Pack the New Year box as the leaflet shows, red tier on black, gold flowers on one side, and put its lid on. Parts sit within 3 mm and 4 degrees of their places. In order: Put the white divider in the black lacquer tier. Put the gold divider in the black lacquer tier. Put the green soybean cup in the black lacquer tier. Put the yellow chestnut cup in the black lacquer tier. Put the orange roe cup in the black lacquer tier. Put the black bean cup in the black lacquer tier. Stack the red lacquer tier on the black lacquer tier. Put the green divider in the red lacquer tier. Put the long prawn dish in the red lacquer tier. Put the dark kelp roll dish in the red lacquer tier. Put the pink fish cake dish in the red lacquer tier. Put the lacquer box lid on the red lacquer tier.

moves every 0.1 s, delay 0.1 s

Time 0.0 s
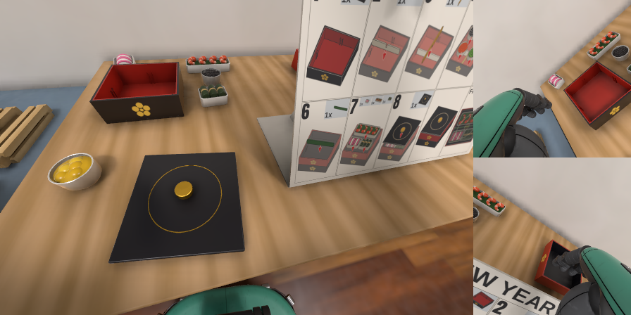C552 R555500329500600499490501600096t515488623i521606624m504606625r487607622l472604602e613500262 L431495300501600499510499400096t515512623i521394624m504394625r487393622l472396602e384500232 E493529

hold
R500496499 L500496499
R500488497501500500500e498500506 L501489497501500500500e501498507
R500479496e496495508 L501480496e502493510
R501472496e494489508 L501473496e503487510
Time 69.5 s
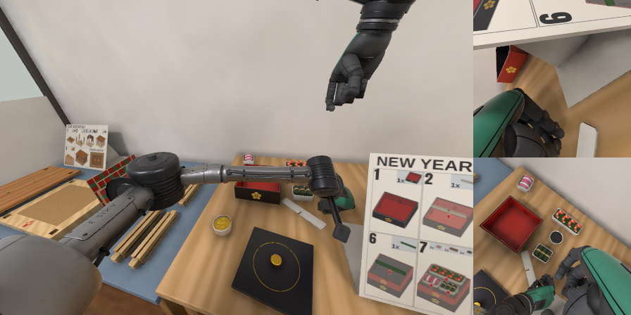C529 R555522337475586455515549586026t516519606i516575608m506543574r490540566l479539560e571507263 L559593335490588547401491496005t513465623i523444627m504445626r488443622l472442609e454544316 E523519

L477480501506498481500t500506500i499490499m500491499l500492500e453503500
L475478501506499481500t501501500i499497498l500497500
L473478502506499481500i499501498m500498500
L473478502506498481500i499502499
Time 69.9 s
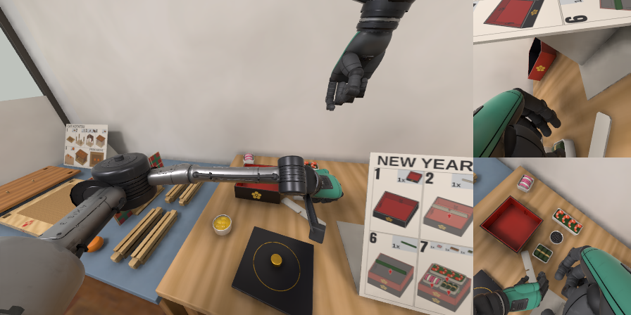C529 R555522337475586455515549586026t516519606i516575608m506543574r490540566l479539560e571507263 L552585336508585553401513494025t513474623i522432627m504435625r488435622l472432609e440545316 E523519

L473478502506498481500t501499501
L474478502506499481500
L474479502507499481500
R500501500 L474480502507498481500
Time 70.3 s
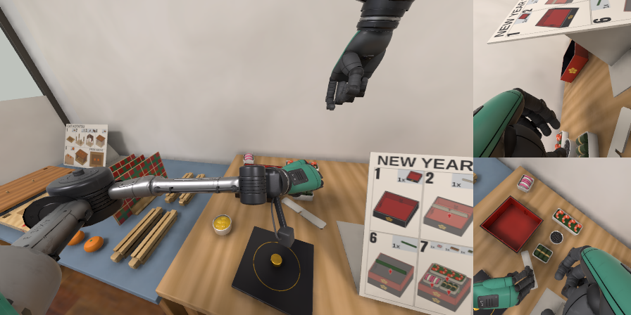C529 R555522337475586455515549586026t516519606i516575608m506543574r490540566l479539560e571507263 L541574337530573561410542494024t515473624i521434626m504435625r488434622l472432609e418551309 E523519

R499509500501503498500 L473479503506498480500t500499500i500501500
R499520500503506496500 L474479503506498480500
R499535501505509494500 L474480503506498481500
R498547501507512493500 L475480502507498481500
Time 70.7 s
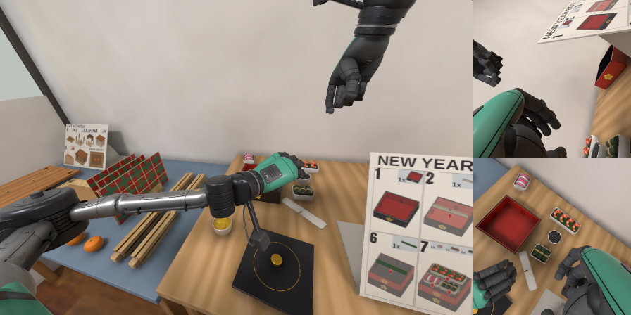C529 R554527338476588459521546586026t516519606i516575608m506543574r490540566l479539560e581512262 L531565338546557568424565496023t515472624i521434626m504435625r488434622l472432609e404556299 E523519

R496554501507514492500e535524490 L474480503507498481500e477507476
R495556501508515492500e527521491 L474480504506498480500e480505478
R495556501508515491500e519519493 L474480504506498480500e483503480
R496557501508515491500e513520497 L475481504506498480500
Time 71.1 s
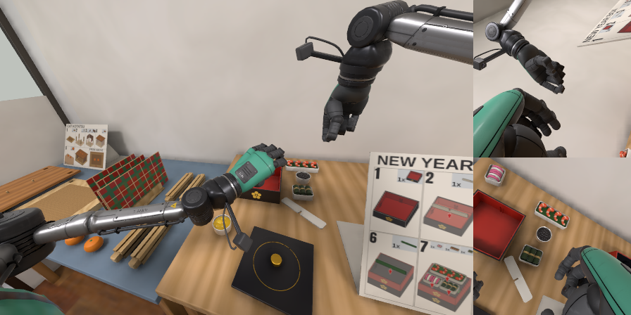C529 R553549339480594473542534584026t516519606i516575608m506543574r490540566l479539560e592521258 L521555340557537573444583501022t515472624i521435626m504435625r488434622l472432609e395557290 E523519

R496556501508515491500e507518500 L475480504507498481500
R496557502508516491500e502519503 L475480504507498481500
R496557502508516491500e497518506 L475480504507498480500
R495557502508515491500e493519508 L476481504506498480500
